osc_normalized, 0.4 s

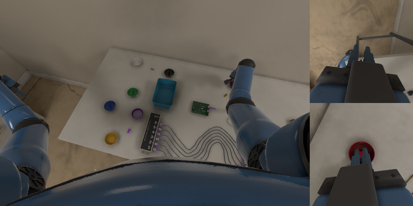R 591 -588 22, 14 -27 -95, -88 -47 0, 9. L 526 621 181, 8 7 -99, 80 -60 2, 19. Base. Head -6 62. Camera 95 -7 802, 47 -5 -88, -10 -99 0

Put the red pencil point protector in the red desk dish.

[0.001, 0.000, -0.002, 0.000, 0.000, 0.000, 0.49, 0.000, 0.000, 0.000, 0.000, 0.000, 0.000, 0.60, 0.000, 0.000, 0.000, 0.000, 0.000]
